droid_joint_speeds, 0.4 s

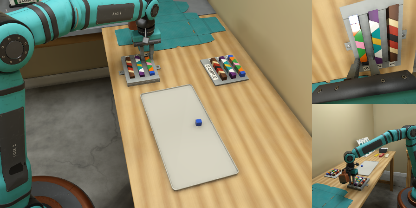R joints -17 15 95 0 70 -50, 755 216 34, 0 0 -100, -92 38 0, 26. Camera 215 -580 758, 41 55 -73, 80 -60 0

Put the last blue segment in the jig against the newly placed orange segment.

[0.03, -0.04, -0.06, 0.02, 0.09, -0.03, 0.74]
